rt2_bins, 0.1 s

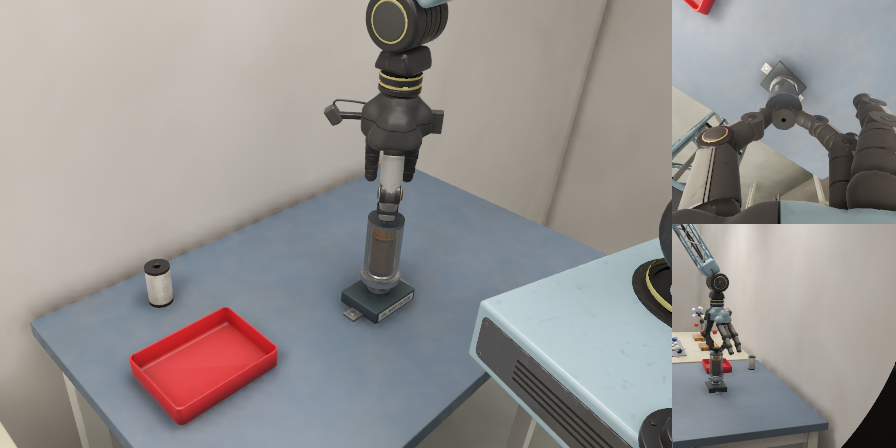R 470 149 995, 0 -1 -100, 82 -57 0, 27, tips 0 -27 176, 30 98 175, 0 24 177, -30 102 173. Camera -181 629 1453, 73 -43 -53, -48 -87 5

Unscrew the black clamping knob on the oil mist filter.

0 128 128 128 128 128 162 233 128 128 128 128 126 128 128 128 128 128 127 128
